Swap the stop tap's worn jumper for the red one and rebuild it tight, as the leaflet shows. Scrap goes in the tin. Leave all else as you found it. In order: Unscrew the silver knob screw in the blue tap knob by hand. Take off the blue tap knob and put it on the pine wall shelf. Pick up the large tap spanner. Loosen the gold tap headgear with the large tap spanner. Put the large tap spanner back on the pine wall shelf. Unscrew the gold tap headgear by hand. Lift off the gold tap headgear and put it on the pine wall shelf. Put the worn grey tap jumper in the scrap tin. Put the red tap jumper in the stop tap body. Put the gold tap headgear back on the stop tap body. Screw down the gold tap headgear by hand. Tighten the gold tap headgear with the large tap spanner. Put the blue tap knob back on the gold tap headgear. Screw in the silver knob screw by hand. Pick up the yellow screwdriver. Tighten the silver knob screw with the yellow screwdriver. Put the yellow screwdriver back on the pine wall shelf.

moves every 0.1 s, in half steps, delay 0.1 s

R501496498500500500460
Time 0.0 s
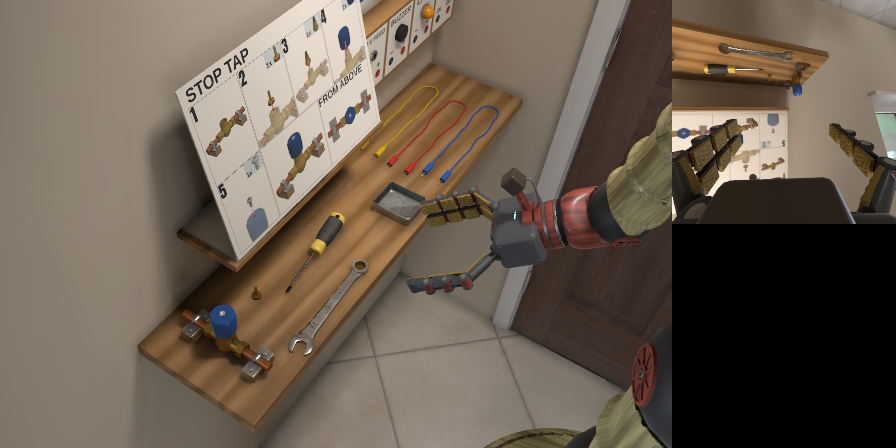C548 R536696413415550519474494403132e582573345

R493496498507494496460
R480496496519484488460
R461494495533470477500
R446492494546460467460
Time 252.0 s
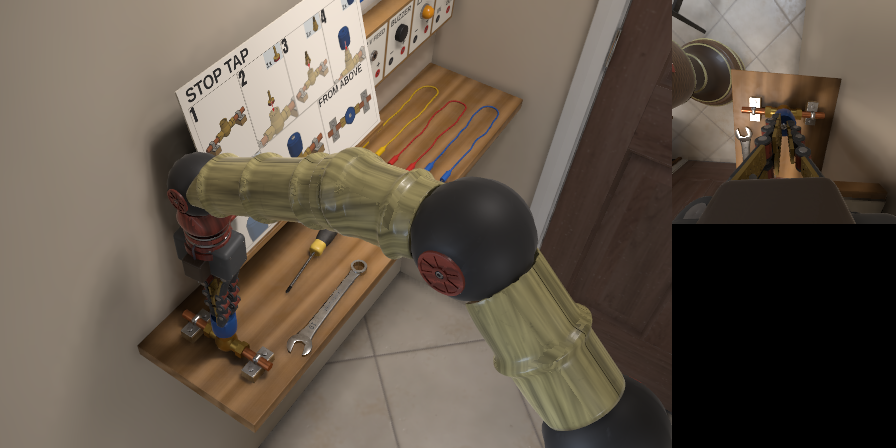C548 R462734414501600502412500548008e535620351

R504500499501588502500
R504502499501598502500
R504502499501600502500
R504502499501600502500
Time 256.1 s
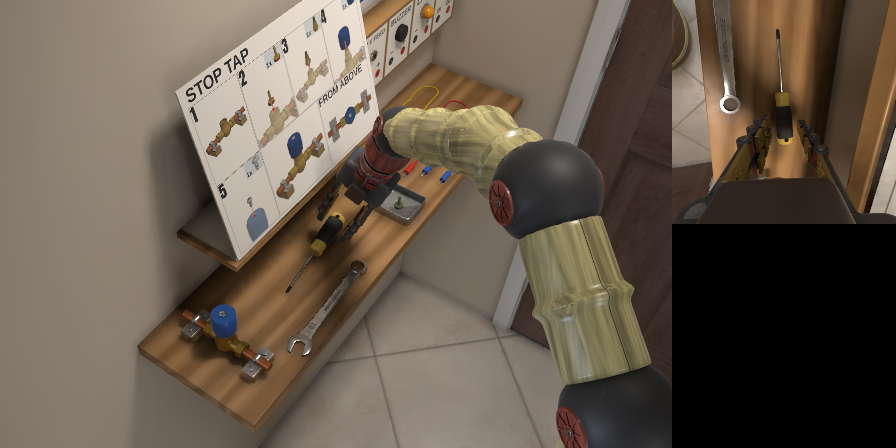C548 R509747474467593518419463545042e558629374

hold
R494510500499498496500e491522511
R490524501498496494500
R487532500
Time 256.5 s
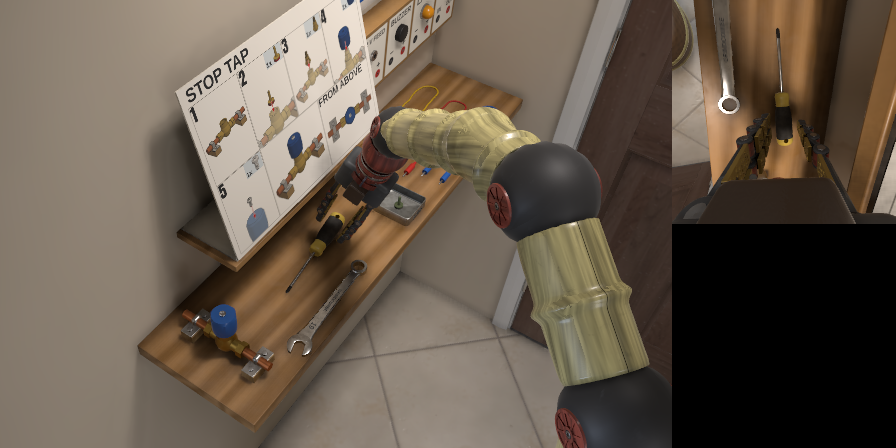C548 R508749474469593517418464544042e558630375

R489522504499500498500
R492522500
R494520502
R498510499
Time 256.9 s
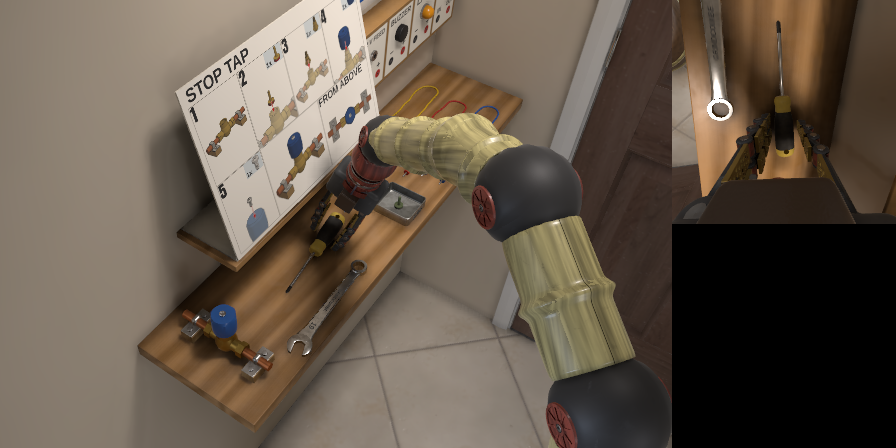C548 R506755475470594516417466544042e555634378

R499502498
R499504498500500500476
hold
hold
hold
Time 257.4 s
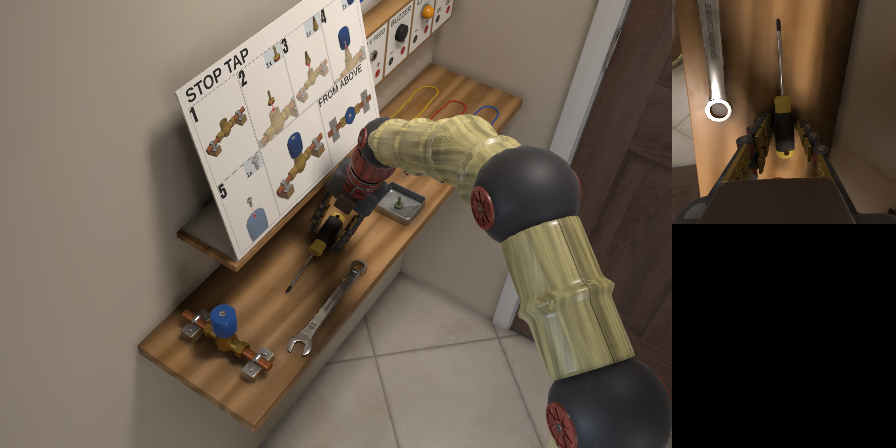C548 R506756475470594516417466544042e555635379

R498502499
hold
hold
hold
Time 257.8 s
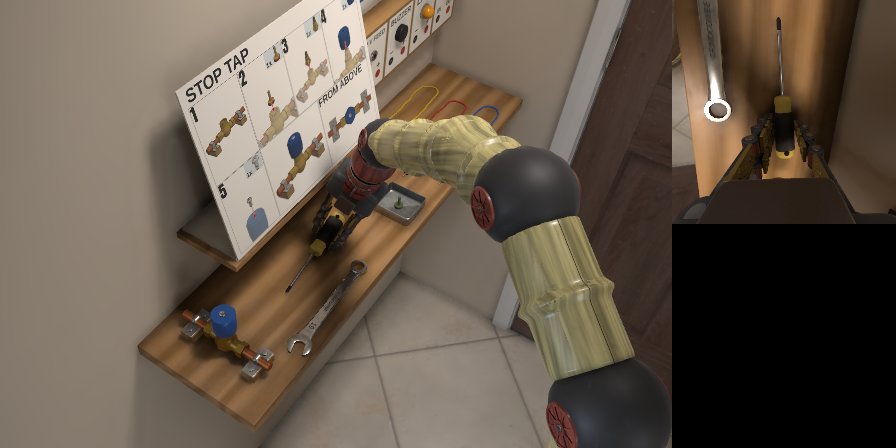C548 R506756475470594517417466544032e555635379

hold
hold
hold
hold
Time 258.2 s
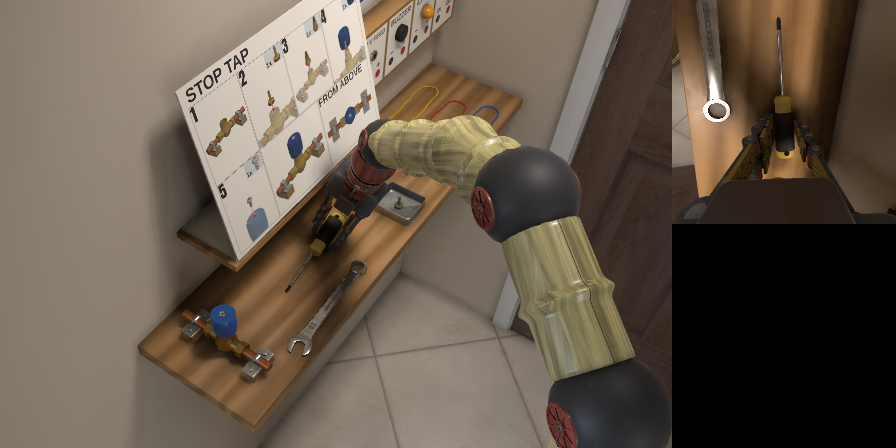C548 R506756475470594517417465544032e555635379

R508478493
R515454487499498498500
R519428473505496494500
R519422452510494484500
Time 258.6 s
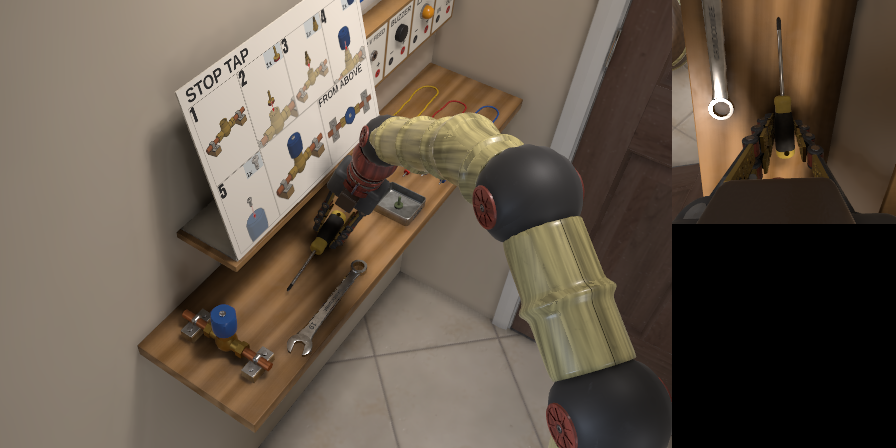C548 R507751474470594517417466543032e557631374

R512430429518492471500
R503442413526490461500
R497450407530488455500
R493448410531486459500
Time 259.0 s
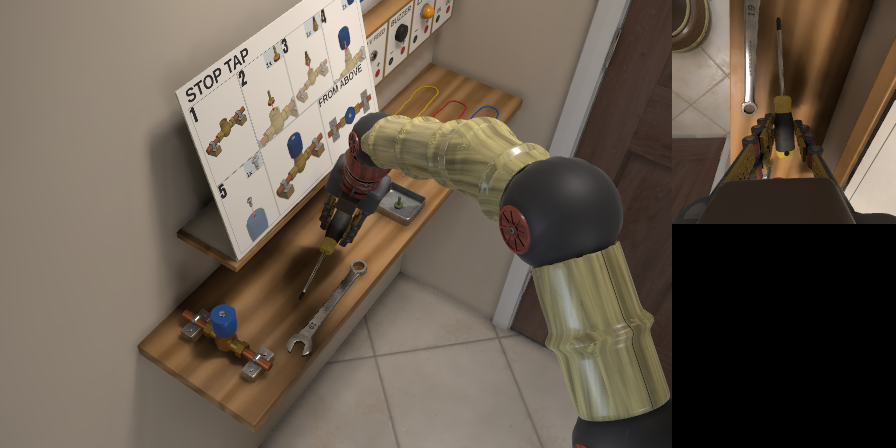C548 R509738459489595530408479533032e557620353

R485446419534484467500
R477444425534482475500
R467446433536478483500
R458446440539476490500
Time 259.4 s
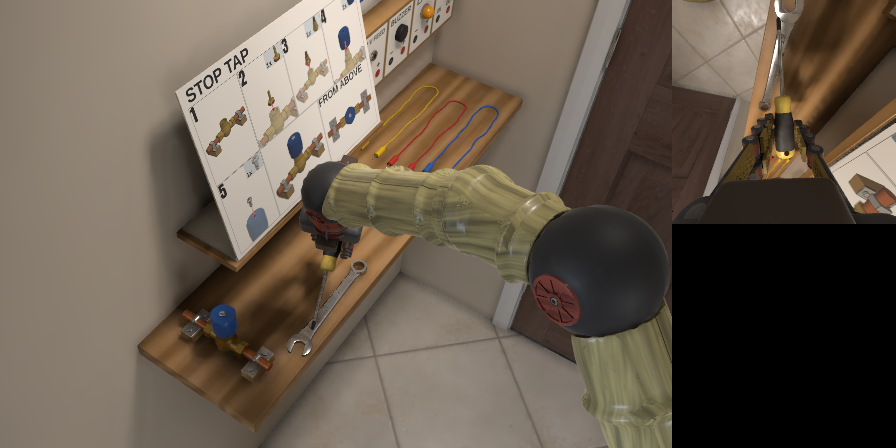C548 R505727443505585552402494519032e561617334

R450444446540472500500
R443442451540470507500
R440442454541468510500
R436442457541466510500
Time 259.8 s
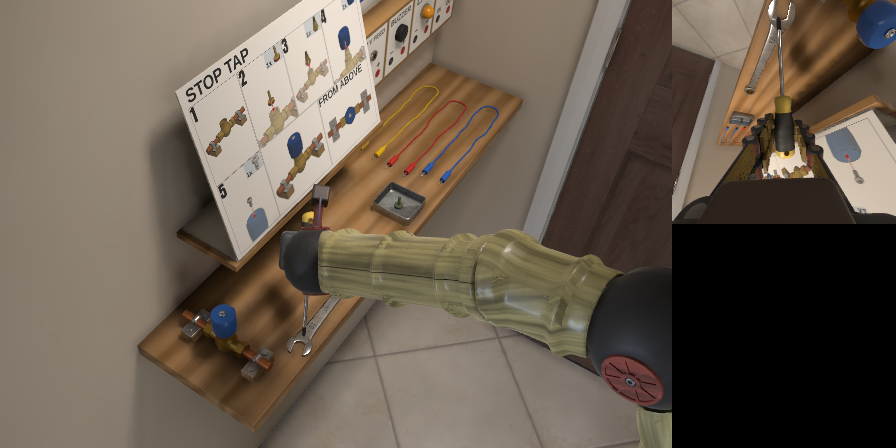C548 R496717433495569572400492500032e569618323

R435442457541466510500
R436440457541466512500
R436440457543464512500
R438440456543464512500
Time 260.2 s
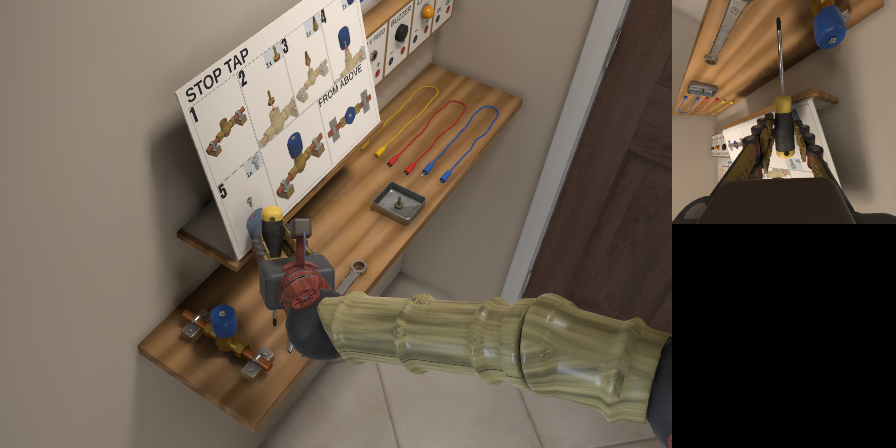C548 R480704423469540586405490470032e582630314

R441442457541468510500
R446448460538470509500
R457460469530474508500e510528497
R470476478523480506500e496508501
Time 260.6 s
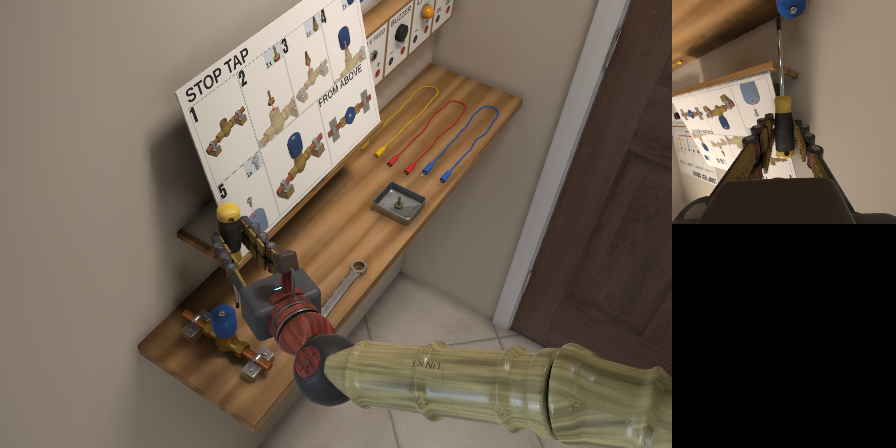C548 R468694414448513584415496448032e587639312

R484494488514488504500
R494514495507494502500
R500522500
R502522501
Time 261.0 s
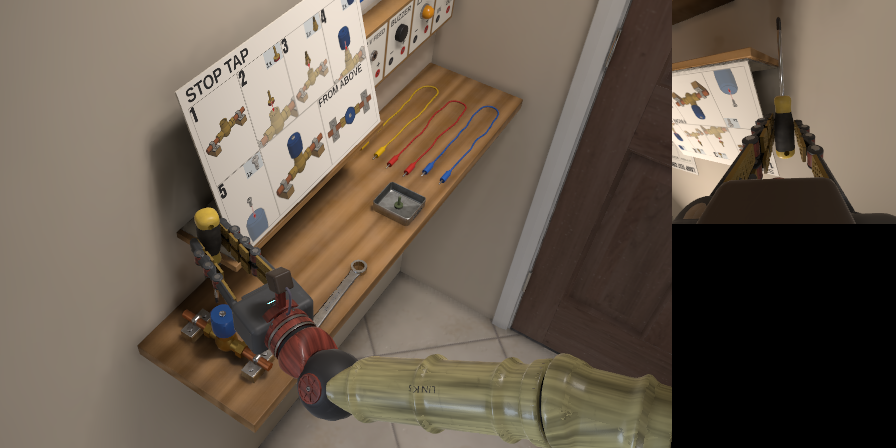C548 R464694411441504581419498441032e585641313

R502514501
R504504501
hold
hold
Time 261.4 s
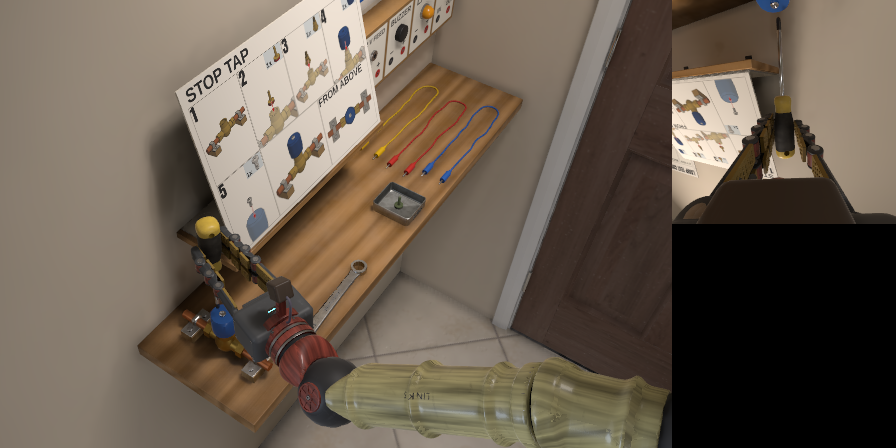C548 R464697411441504581419498441032e584641313

R502496501
hold
R503496503
R503496503
hold
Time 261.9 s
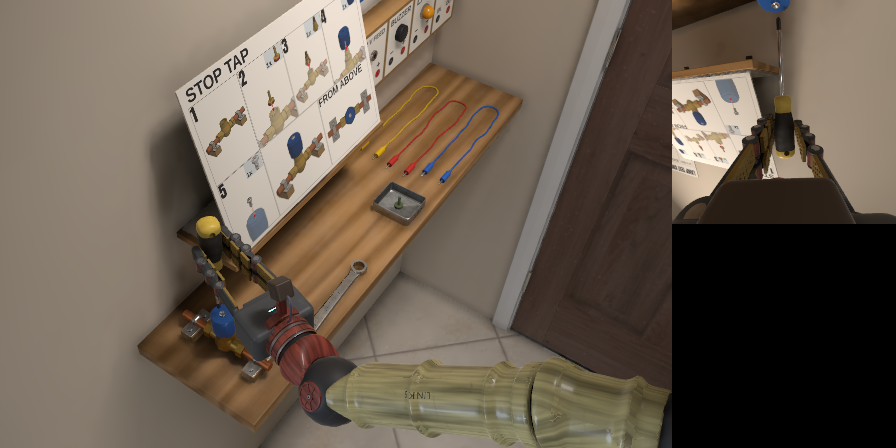C548 R464697412441504581419498441032e584641313

hold
R504498501
R506500498499500498500
R506502498
R506502498498502499500
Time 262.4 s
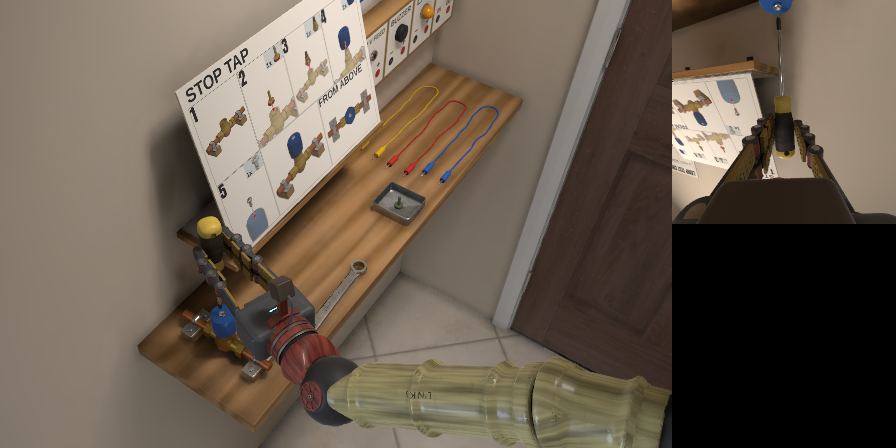C548 R465698411441505581419499441032e584641313

R504504499
R504504499
R504504501
R502502501
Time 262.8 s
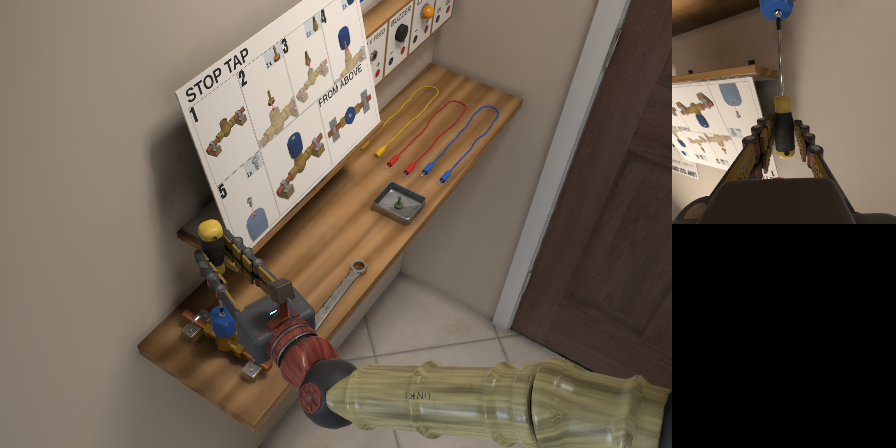C548 R465699411442506581419499442032e584641313

R502502501
R502502499
R502502499
R502502501
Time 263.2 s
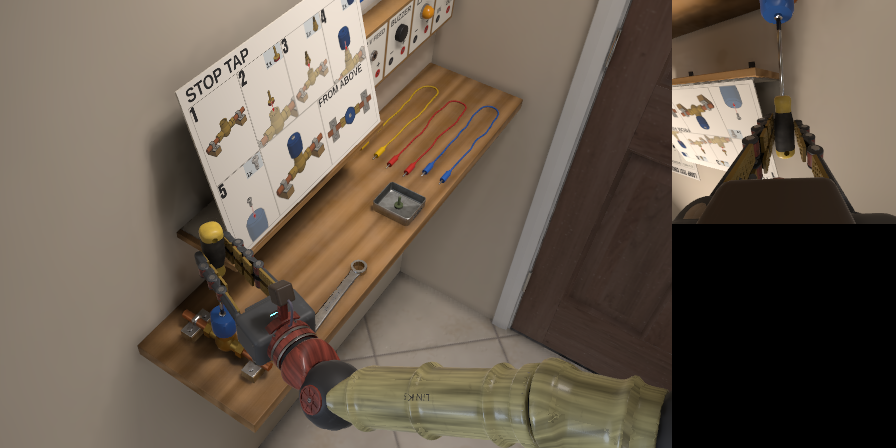C548 R465700411442506581419499442032e584641313

R502502501
R502504501
R502498501
hold
hold
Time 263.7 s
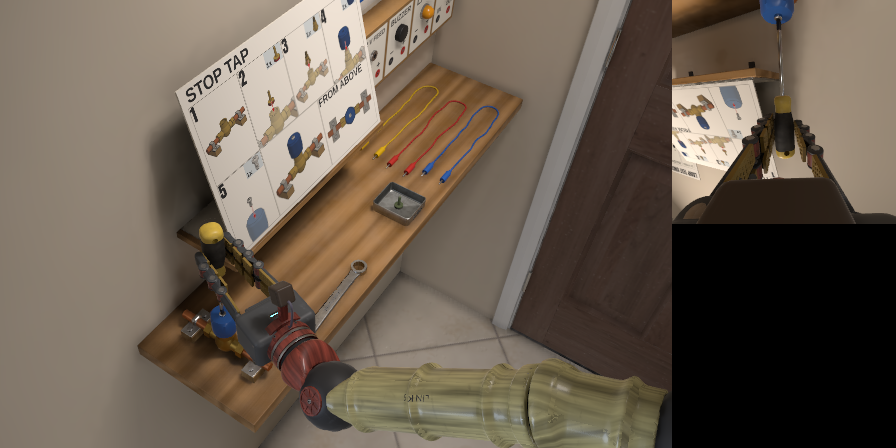C548 R465700411442506581419499442032e584641313

hold
hold
hold
R502500499500506500500
R502502499500514500500
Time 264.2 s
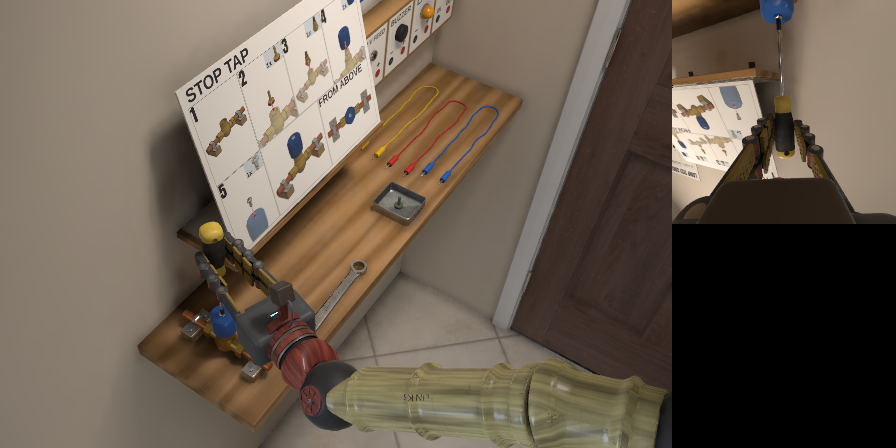C548 R465700411442506581418498442032e584641313

R500502500500522500500
R500502500499524498500
R500502500500524500500
R500502500500524500500
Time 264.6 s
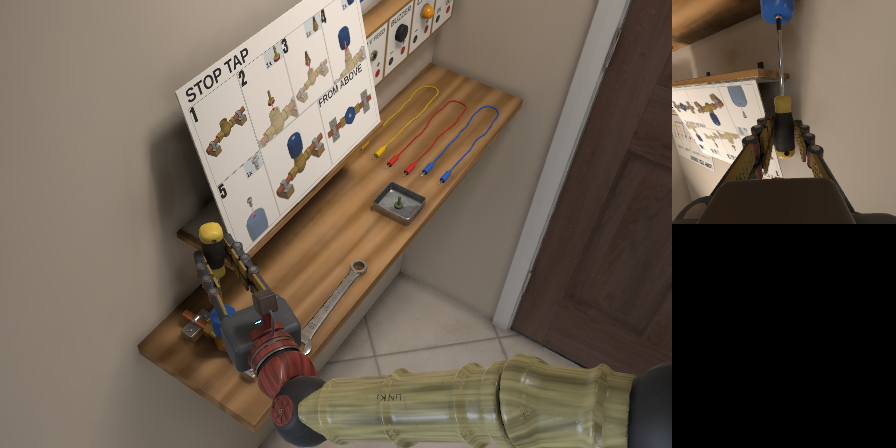C548 R464700411457506590410499457032e576639318

R501502502500526500500
R502504501498526501500
R502504501498524501500
R502504501500524500500
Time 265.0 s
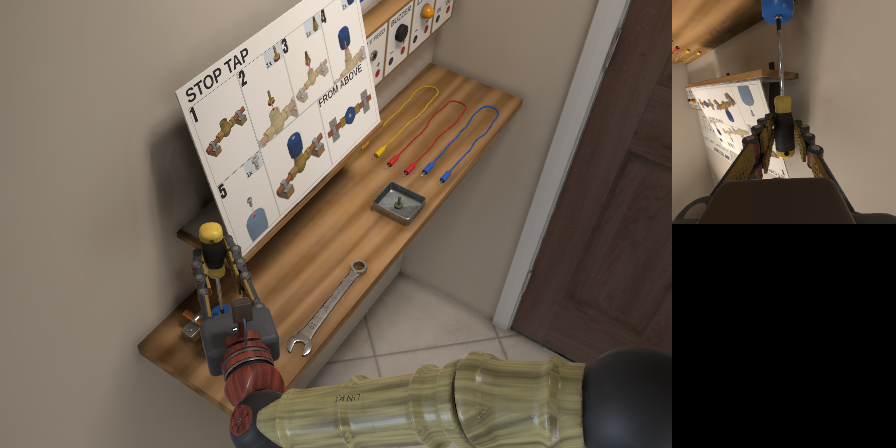C548 R464700411473506596404499473032e567638320

R502504501500526500500
R502504501500526500500
R502504501500518500500
R502504501500512500500
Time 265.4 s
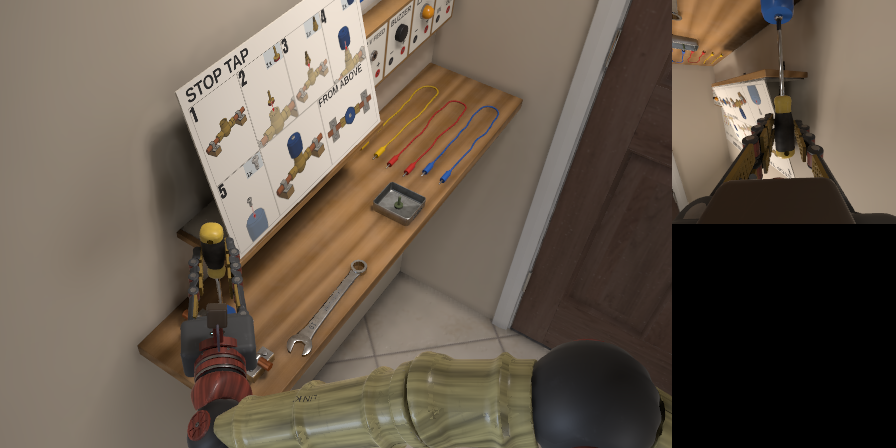C548 R463700410487506599401499487032e559639322

R505504503498508501500
R503504503498508501500
R503504503498508501500
R502504501500510500500
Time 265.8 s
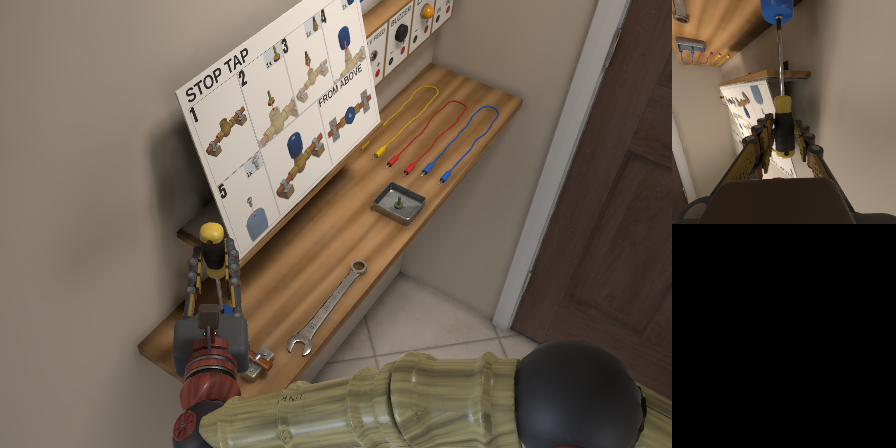C548 R463700411492506599400499492032e555639322

R502504501500510500500
R503504503500508500500
R503504503498508501500
R505504503498508501500
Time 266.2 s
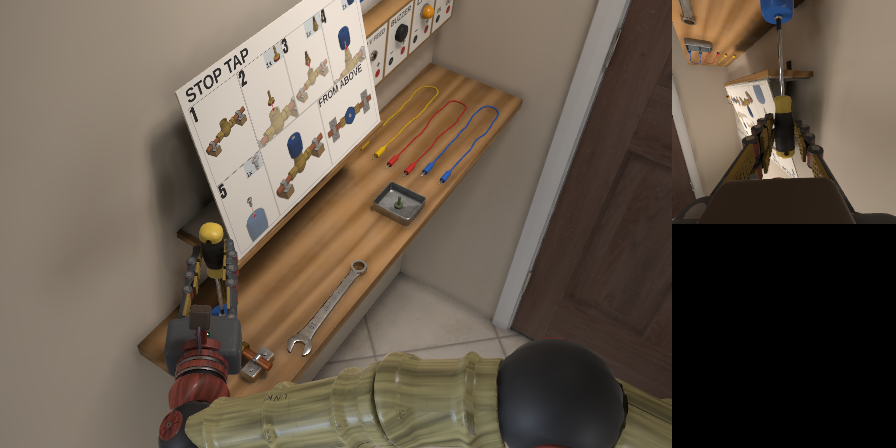C548 R463700411497506600400499497032e551640323

R504504501500508500500
R504504501500508500500
R502496501500498500500
hold
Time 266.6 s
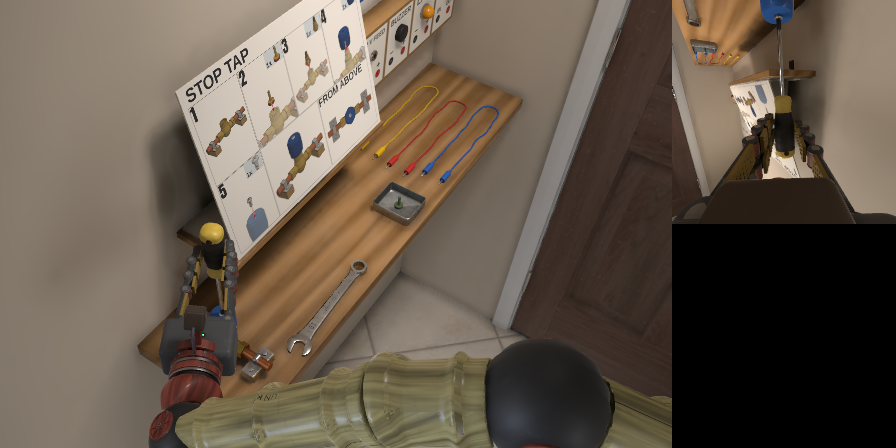C548 R463700410500505600400499500032e549640323

hold
hold
hold
R504500501500504500500
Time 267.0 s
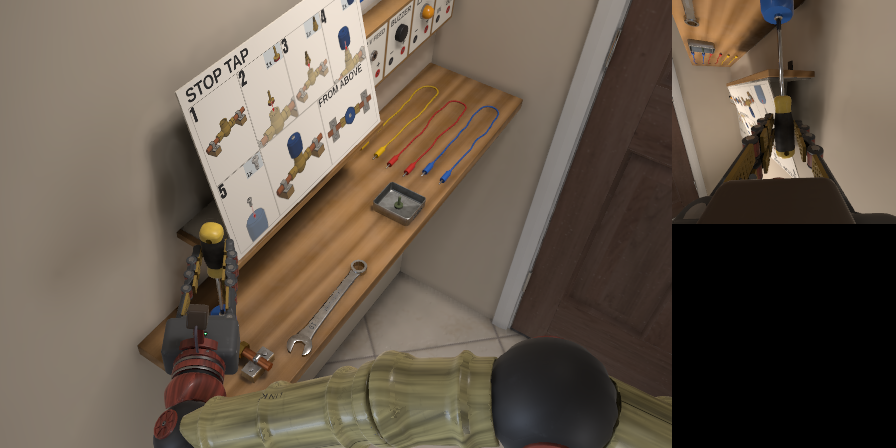C548 R463700411498506600400499498032e551640323

R504502501498506501500
R504502501498510501500
R504504501498514501500
R502504501498518501500
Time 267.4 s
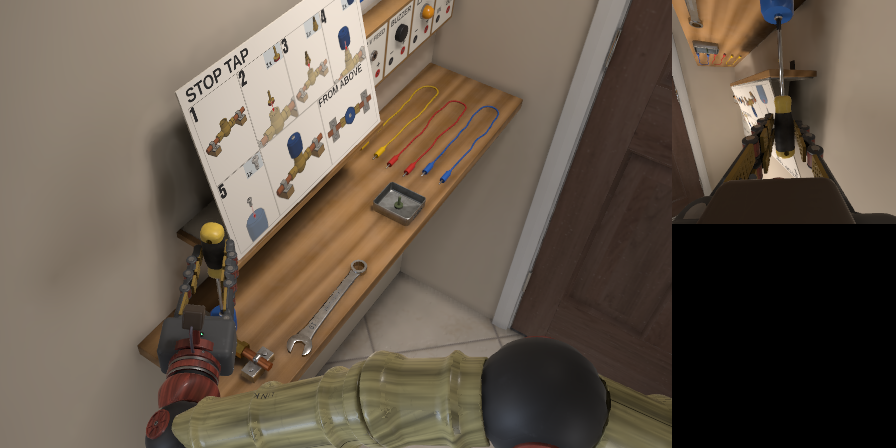C548 R463700411504506600400498504032e547640323

R502504501498518499500
hold
R504504501498508501500
hold
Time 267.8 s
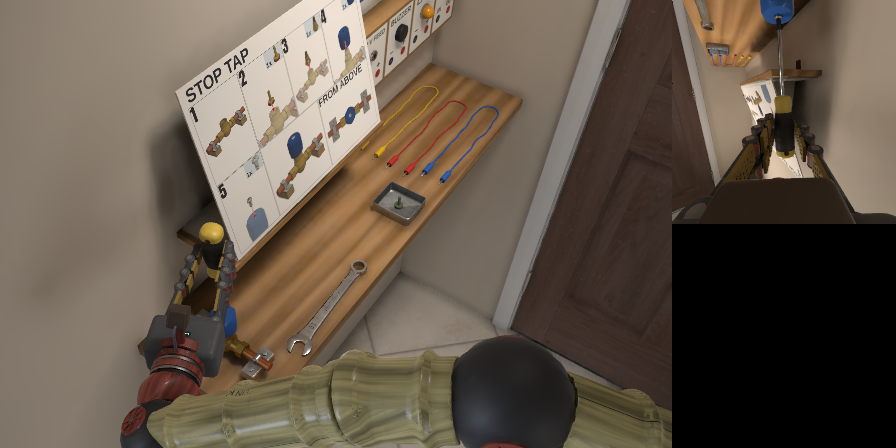C548 R463700410512506599401498512032e542642324

R504504501498506501500
R504504501498506499500
R504504501498506499500
hold
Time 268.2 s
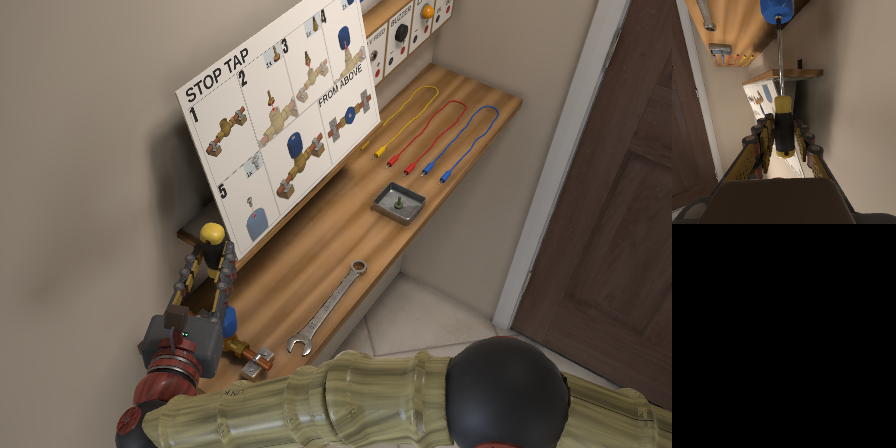C548 R462700410514505599401498514032e541642324

hold
R507498502498492501500
R507492502498482499500
R509470503
